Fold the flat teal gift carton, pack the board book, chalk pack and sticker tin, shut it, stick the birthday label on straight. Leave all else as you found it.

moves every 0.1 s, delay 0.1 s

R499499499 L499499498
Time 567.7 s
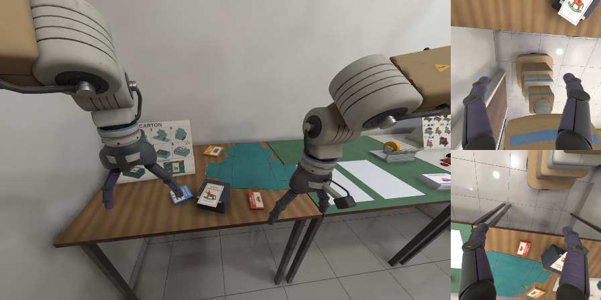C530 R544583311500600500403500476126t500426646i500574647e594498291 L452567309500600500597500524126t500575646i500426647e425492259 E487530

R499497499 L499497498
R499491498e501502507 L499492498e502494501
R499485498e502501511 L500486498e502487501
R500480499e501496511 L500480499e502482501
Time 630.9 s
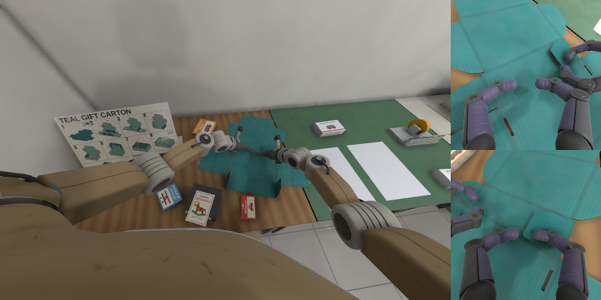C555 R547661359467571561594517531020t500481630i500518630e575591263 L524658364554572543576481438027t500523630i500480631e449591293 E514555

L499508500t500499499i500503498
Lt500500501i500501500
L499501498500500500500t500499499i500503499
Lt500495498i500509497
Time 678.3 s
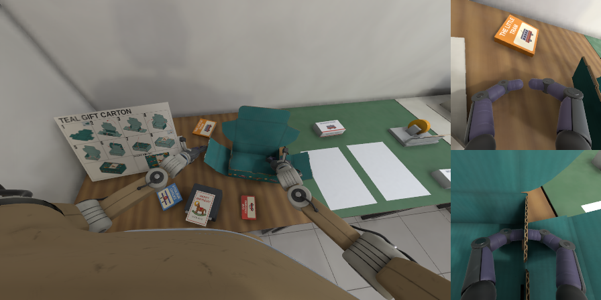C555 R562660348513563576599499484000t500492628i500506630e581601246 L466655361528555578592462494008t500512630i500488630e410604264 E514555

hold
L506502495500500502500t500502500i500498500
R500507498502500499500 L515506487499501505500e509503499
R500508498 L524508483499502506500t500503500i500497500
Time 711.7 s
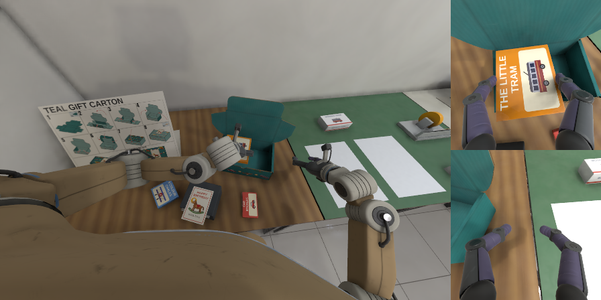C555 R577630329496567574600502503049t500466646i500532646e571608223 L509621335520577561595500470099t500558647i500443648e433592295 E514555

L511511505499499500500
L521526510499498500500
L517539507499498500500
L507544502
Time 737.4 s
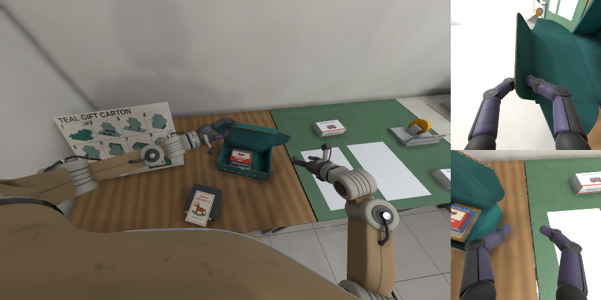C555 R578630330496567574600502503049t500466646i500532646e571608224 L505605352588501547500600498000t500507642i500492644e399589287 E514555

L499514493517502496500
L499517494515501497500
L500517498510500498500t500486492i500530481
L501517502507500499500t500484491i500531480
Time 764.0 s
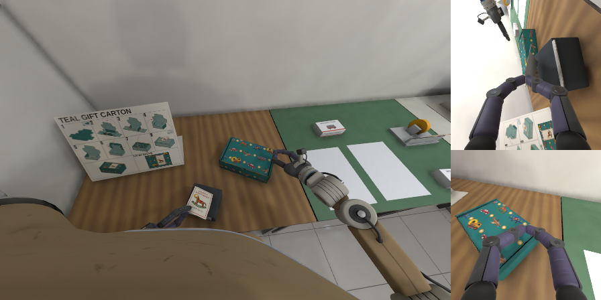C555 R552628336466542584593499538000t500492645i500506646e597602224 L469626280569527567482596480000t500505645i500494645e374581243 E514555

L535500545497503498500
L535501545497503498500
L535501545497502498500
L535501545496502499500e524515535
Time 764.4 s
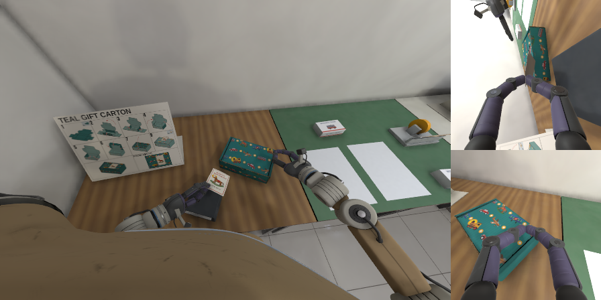C555 R552628336466542584593500538000t500492645i500506646e597602224 L484626299573527563485596477000t500505645i500494645e380588253 E514555

Rt500502499 L535500546496502499500e526512538
L535500545496502499500e527510536
L537499545496501499500e531509535
L537498544496501499500e533506534
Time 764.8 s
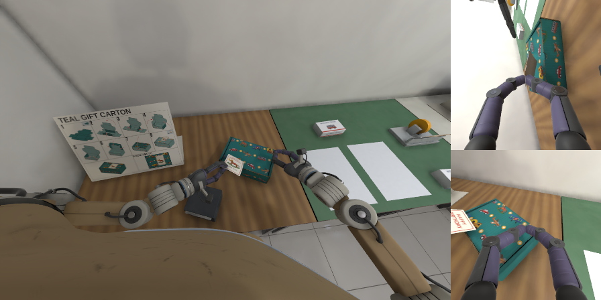C555 R552628335466542584593500538000t500492645i500506646e597602223 L499626319575528560486595473000t500505645i500494645e391594268 E514555

L538498544496501499500e535503533
L535498540497500499500e535501530
L522498524498500499500e522500519
L507498508
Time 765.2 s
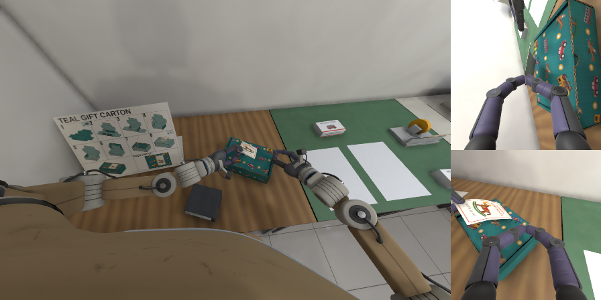C555 R552628335466542584593500538000t500492645i500506646e597602223 L514626337576529559488594469000t500505645i500494645e405596281 E514555

hold
L499499499
L500501499
L500507499
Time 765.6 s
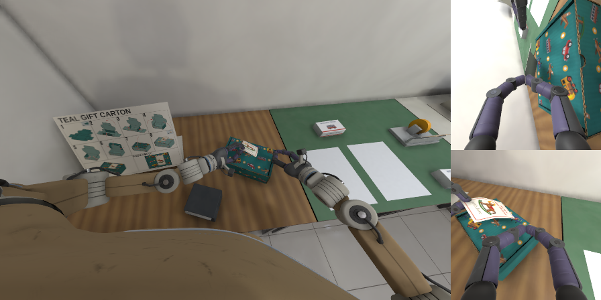C555 R552628335466542584593499538000t500492645i500506646e597602223 L515626338576529558488594468000t500505645i500494645e407596283 E514555

R498499501499500500500 L499514498
R489502507495497497500 L499515497
R478505515491493495500 L499512497499500501500
R468508523487489493500e491489556 L498509497498500501500
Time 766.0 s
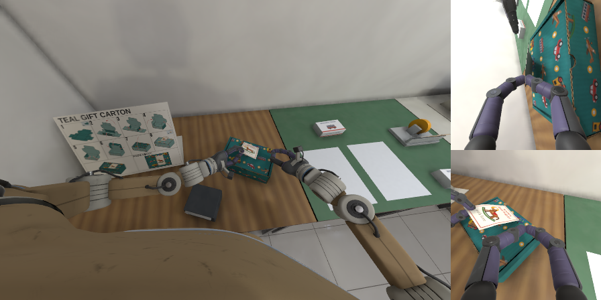C555 R549629338465547581591499540000t500492645i500506646e596602226 L514631337576530558488594468000t500505645i500494645e408597282 E514555

R462509528484487491500 L498507496498500501500
R462510527484487490500 L498507496498500501500
R466510523485489492500 L498507495498500501500
R479512513490493495500 L498507495497500501500
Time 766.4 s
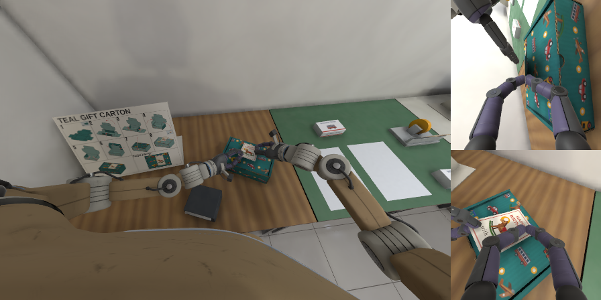C555 R533635348459567562583498556000t500492645i500506646e589596251 L514635336575533557486593465000t500505645i500494645e409597280 E514555

R493513503 L499506496496500502500
R500512498 L500503497497500502500
R501511498
R501510499
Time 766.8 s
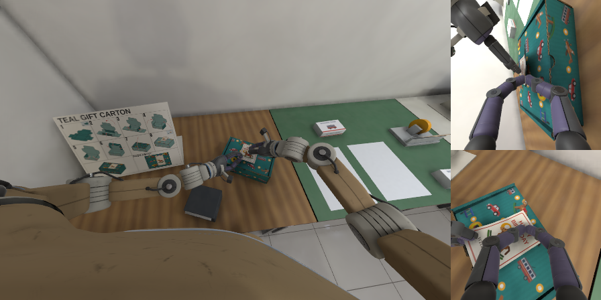C555 R530641350459572556580500560000t500492645i500506646e583592260 L513638334575537556485591461000t500505645i500494645e409597280 E514555

R500508499
R500508498t500510496i500486493
Rt500518492i500476486
Rt500521489i500471482
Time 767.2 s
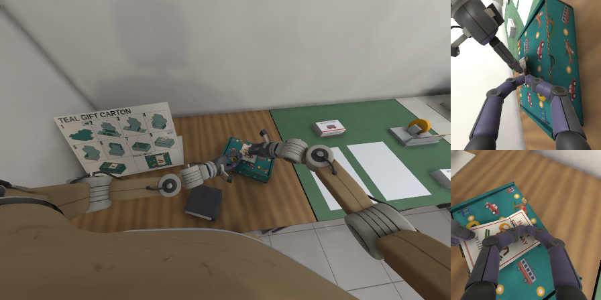C555 R529642351458571557580500560000t500493645i500505645e582592260 L513638335575537556485591461000t500505645i500494645e409597281 E514555

hold
R502507499 L500498499499500500500t500487493i500522488
L501496501496500501500t500495498i500508497
Rt500520490 L502494502493500502500t500501500i500499500
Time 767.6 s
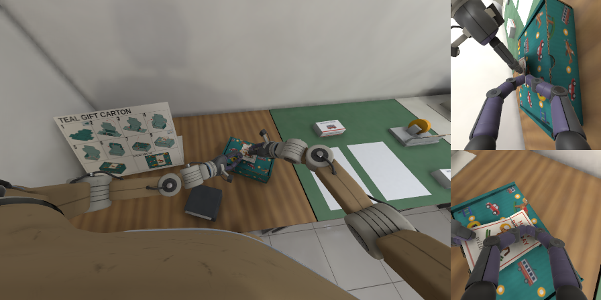C555 R529642351458571556580500560000t500494644i500504645e582592260 L514638335575538555484590460000t500505645i500494646e409597281 E514555

L502494503491500503500t500503500i500497500
L502495503490501504500t500505500i500495500
L502496502488501505500t500510501i500491500
Ri500471482 L502497502485500507500t500512501
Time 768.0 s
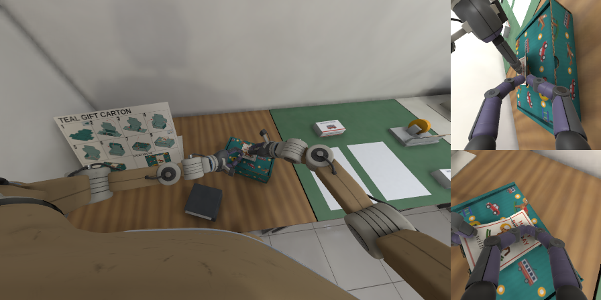C555 R529642351458571557580500560000t500495645i500505645e582592260 L514636337573548549480583448002t500509645i500490646e409595286 E514555

L502498501483500507500t500511501
L501499501482500507500t500508501i500497501
L501500501481500508500e517483526
L501500501482501508500
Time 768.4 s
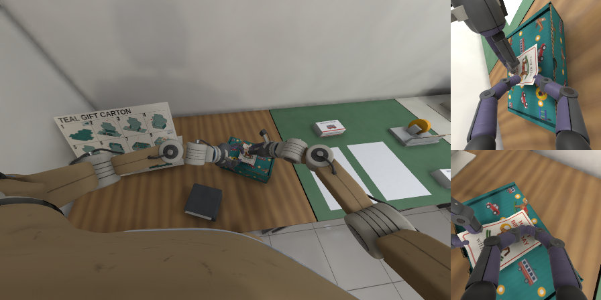C555 R529642351458571556580500560000t500495645i500505645e582592260 L514637337567565535474566429021t500521646i500484646e412590294 E514555

L500499500485501507500t500500501
L499499499488500505500
L499499498493500503500t500499500
L499499497496500502500t500499500
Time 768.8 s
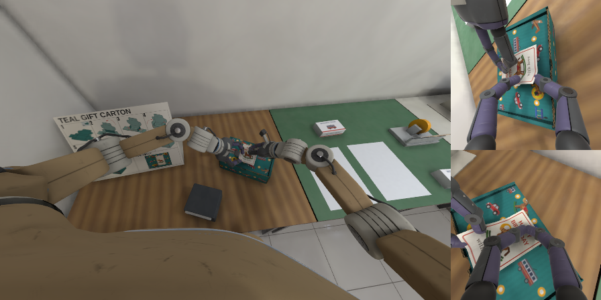C555 R529642351458571556580500560000t500495645i500505645e582592260 L514637337562576521469548418021t500520647i500483647e419584302 E514555

L499498496t500499500
L499498496
L499499496
L499499497t500499500
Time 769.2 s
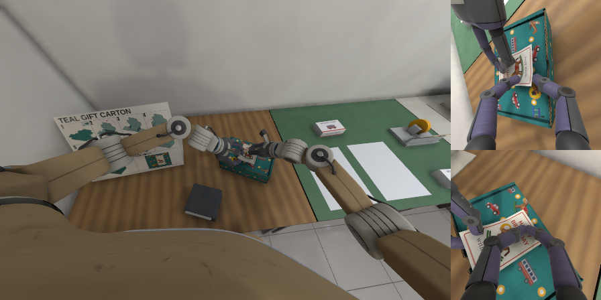C555 R529642351458571557580500560000t500495645i500505645e582592260 L514637336561577519468546417019t500519646i500483647e420584302 E514555

L499499496
L498498495502500499500
L498499494503500499500
L498499494503500499500
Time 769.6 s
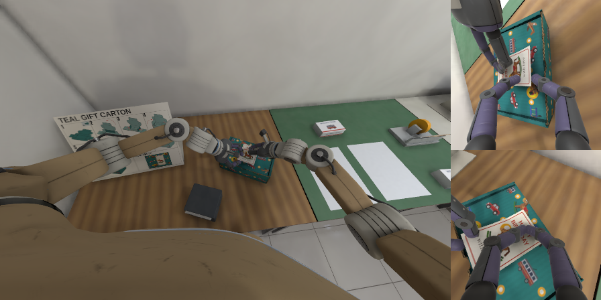C555 R529642351458571556580500560000t500495645i500505645e582592260 L513637334562576521469548418018t500518646i500483647e419584302 E514555

L499499494
L499498497501500499500
hold
L500499499
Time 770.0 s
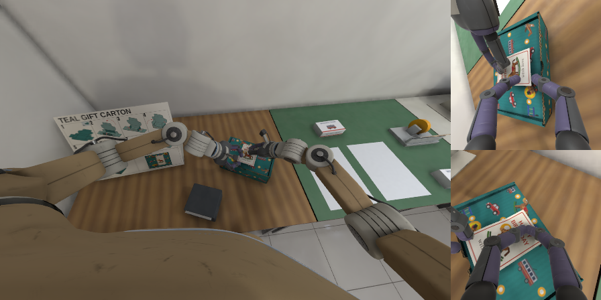C555 R529642351458571557580500560000t500495645i500505645e582592260 L513637333562575522469550419018t500518646i500483647e416586300 E514555

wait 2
L490497489508501498500t500501500i500499500
R501507496 L477495480514501495500t500505500i500495500
R497504487 L465489484513501495500
R493502476 L457485494511500496500t500504500i500495500
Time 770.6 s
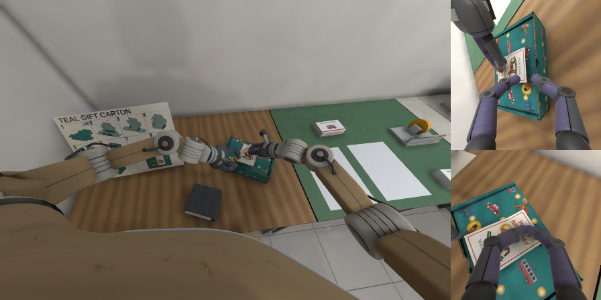C555 R529642351458571557580500560000t500495645i500505645e582592260 L508636329565570529470558424021t500519646i500482647e408588294 E514555

R489502468i500470482e505512480 L455483499510500496500t500504500i500495500
R487502465 L455483500510500495500t500505500i500495500
R484503466 L454483500510500495500t500505500i500495500
R483503473 L457484500509500496500
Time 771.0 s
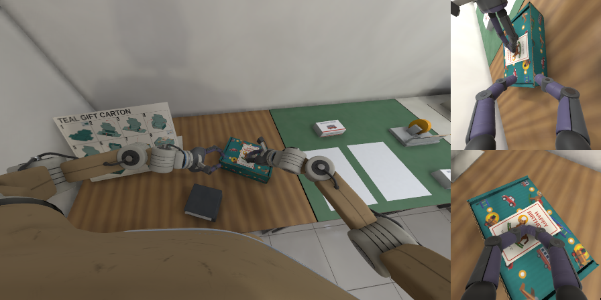C555 R525642340459571556580499560000t500495645i500505646e584597251 L490630327568562539474570434033t500525646i500476647e387582283 E514555

R483502492 L473489501506501498500
R486501511 L491495501
R497500525
R508500531
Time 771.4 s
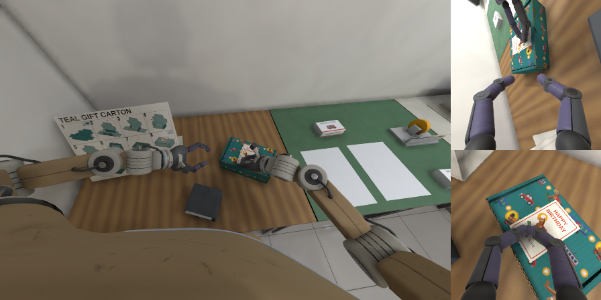C555 R519643337459572556580499560000t500495645i500505646e581599250 L478626329571556543476576440039t500528646i500472647e377575278 E514555

R515500532
R517500531 L500499498
R521500522e504485519
R526500512 Le500498502
